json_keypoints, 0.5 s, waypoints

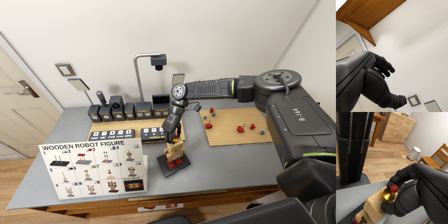R 425 -114 1087, -21 -15 -97, -57 82 0, 28, tips 12 19 104, 20 60 105, 6 60 105, -8 34 56, -18 33 50. L 461 363 1429, 78 -19 -59, -62 -13 -77, 50, tips 13 -8 104, 17 -71 106, 3 -70 105, -11 -71 102, -23 -72 92. Base. Head -12 48. Camera 131 -15 1602, 65 -14 -74, -21 -98 0
{"right": {"points": [450.2, -96.2, 1202.8, 438.6, -133.9, 1086.9, 410.8, -94.3, 1086.9], "thumb": [12.1, 19.0, 104.1], "index": [19.9, 59.7, 105.4], "middle": [5.6, 60.2, 105.4], "ring": [-8.2, 33.5, 55.5], "little": [-18.2, 33.2, 49.8]}, "left": {"points": [367.4, 385.2, 1500.7, 439.7, 358.2, 1402.4, 482.8, 367.2, 1456.3], "thumb": [12.5, -8.1, 104.3], "index": [17.4, -70.7, 105.6], "middle": [3.2, -69.8, 104.8], "ring": [-10.6, -70.7, 102.2], "little": [-23.1, -72.0, 91.7]}, "base": [0.0, 0.0, 0.000], "head": [-0.217, 0.837]}

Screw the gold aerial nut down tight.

{"right": {"points": [450.9, -95.6, 1202.9, 431.4, -123.5, 1087.1, 417.4, -101.1, 1087.1], "thumb": [12.8, 24.7, 103.2], "index": [20.1, 53.1, 104.7], "middle": [5.7, 54.2, 104.7], "ring": [-8.2, 33.5, 55.1], "little": [-17.9, 33.3, 49.1]}, "left": {"points": [367.1, 385.2, 1500.7, 439.5, 358.3, 1402.5, 482.6, 367.3, 1456.4], "thumb": [12.5, -8.2, 104.2], "index": [17.9, -70.8, 105.6], "middle": [3.2, -70.3, 105.3], "ring": [-10.6, -71.0, 102.2], "little": [-23.2, -72.0, 91.8]}}
